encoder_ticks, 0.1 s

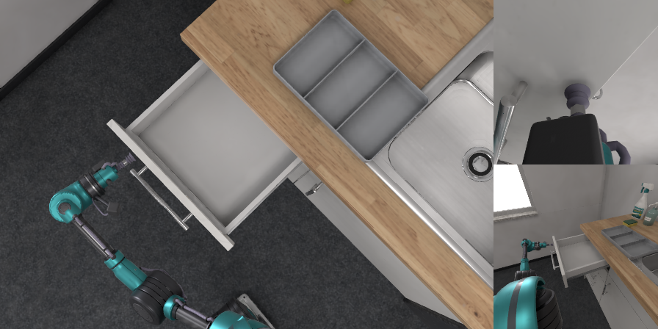R joints 83 -24 19 60 67 94 124, 583 -254 846, -9 -99 -14, 64 -16 75, 40. Torso joints 326. Camera 288 -334 2017, 8 -8 -99, -70 -72 0
2993,1780,2261,2728,2806,3119,3455,40,326

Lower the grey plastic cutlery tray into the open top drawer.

3027,1790,2241,2760,2872,3158,3408,40,326
